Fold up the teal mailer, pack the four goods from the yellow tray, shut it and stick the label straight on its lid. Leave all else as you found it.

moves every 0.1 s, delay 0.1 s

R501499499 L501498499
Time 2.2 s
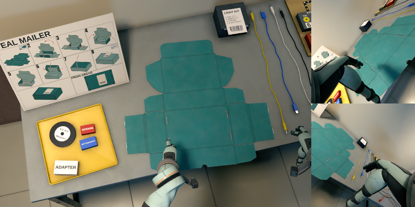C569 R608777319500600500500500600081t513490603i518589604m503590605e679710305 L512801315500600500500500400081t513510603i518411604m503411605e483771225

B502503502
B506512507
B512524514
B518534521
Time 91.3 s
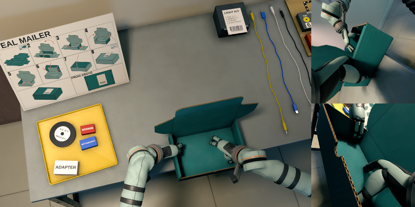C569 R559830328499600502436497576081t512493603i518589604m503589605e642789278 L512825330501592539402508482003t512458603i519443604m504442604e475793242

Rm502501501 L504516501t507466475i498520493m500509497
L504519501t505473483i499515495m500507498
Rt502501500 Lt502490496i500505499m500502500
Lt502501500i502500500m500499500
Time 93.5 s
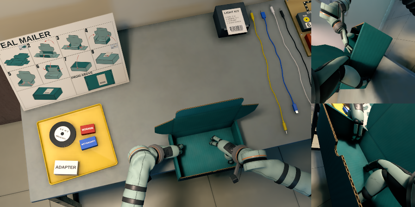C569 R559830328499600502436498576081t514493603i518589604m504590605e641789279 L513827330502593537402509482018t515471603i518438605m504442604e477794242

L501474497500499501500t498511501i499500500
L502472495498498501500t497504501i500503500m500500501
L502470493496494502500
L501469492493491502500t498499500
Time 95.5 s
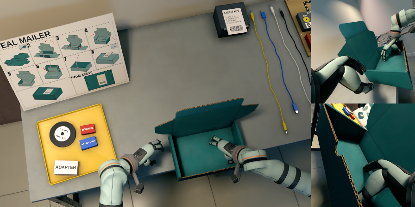C569 R559830328498600502435497576081t513493603i518589604m504589605e642789278 L500804319544589507453530417035t513485604i518437605m504437605e467794229

hold
hold
Rm500499501
L500499501
hold
hold
hold
Rm501499501
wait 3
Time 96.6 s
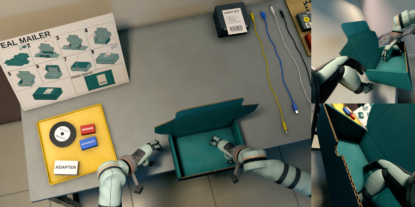C569 R559830328499600502435498576081t513493603i518589604m503590605e641789278 L500804319546589507455530416035t513485604i518437605m504437605e466794229

L496497501497495495500
L492495503494490490500
L491494504493488488500
Rm501499502 L491494504493488488500
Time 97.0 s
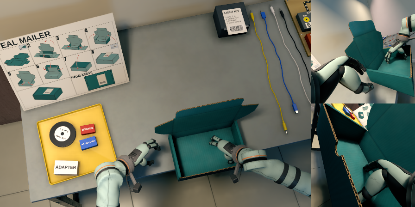C569 R559830328499600502435498576081t513493603i518589604m503590605e641789279 L498802320553584507466529410035t513485604i518437605m504437605e466794228

L492495506494488488500
L493496508494488488500
L495498510493488489500
L498499512493488489500
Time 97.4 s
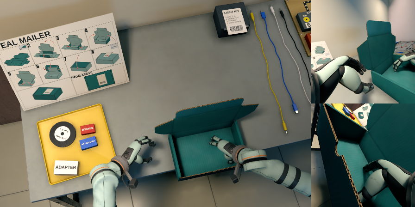C569 R559830328498600502435498576081t513493603i518589604m503590605e641789278 L495800322566574510488524404035t513485604i518437605m504437605e467795227

L500501512493488488500
L500502512494488488500e512506503
L501502513494488489500e513506504
L502502513493488489500e511505504
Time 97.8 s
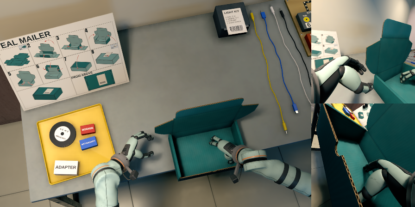C569 R559830328498600502435498576081t513493603i518589604m503590605e641789278 L495801328577562516510514401035t513485604i518437605m504437605e470796228

L502502513493488488500
L504502513494488489500
L512501515496490493500
L519500515499492497500
